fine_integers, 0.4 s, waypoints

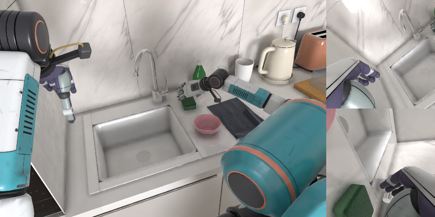R 774 -65 987, 65 -12 -75, 19 98 1, 81, tips 15 3 124, 21 97 121, 4 101 123, -12 100 120, -28 98 100. L 362 401 1363, 0 0 -100, -100 0 0, 93, tips 15 10 122, 21 -103 119, 4 -105 123, -13 -106 119, -28 -101 98. Camera -125 307 1653, 77 -20 -60, -31 -95 -9
77396,-6487,98715,2308,24032,-810,8103,1544,296,12375,2121,9695,12108,402,10103,12340,-1244,9989,11961,-2838,9801,10019,36221,40059,136301,22217,-22206,56,9310,1497,969,12203,2127,-10339,11906,401,-10491,12290,-1257,-10562,11937,-2838,-10149,9843

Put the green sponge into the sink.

79583,-6747,94054,2201,23853,-834,7993,1529,-10,12188,2123,9363,12153,404,9506,12307,-1244,9610,11960,-2791,9780,10058,36196,40052,136313,22218,-22203,32,9310,1497,969,12203,2127,-10339,11906,401,-10491,12290,-1257,-10562,11937,-2838,-10149,9843
